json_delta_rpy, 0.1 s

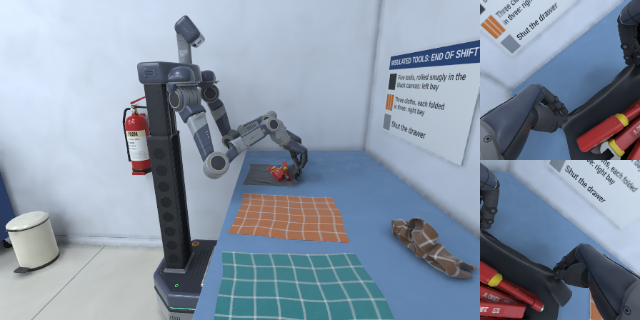R 553 -95 898, 10 7 -99, 99 6 11, 0, tips 16 48 124, 22 56 127, 3 48 126, -12 47 122, -28 49 110. L 552 99 894, 10 -8 -99, -99 7 -11, 0, tips 16 -40 124, 23 -52 126, 5 -49 124, -13 -47 122, -28 -49 109. Base. Camera 420 -1226 1282, -12 95 -30, 99 11 -4

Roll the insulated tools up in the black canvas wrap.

{"right": {"position": {"x": 9.0, "y": 0.5, "z": -5.2}, "rotation": {"roll": -0.1, "pitch": 0.7, "yaw": 0.0}}, "left": {"position": {"x": 7.6, "y": 0.8, "z": -5.4}, "rotation": {"roll": 0.0, "pitch": 0.9, "yaw": 0.0}}}
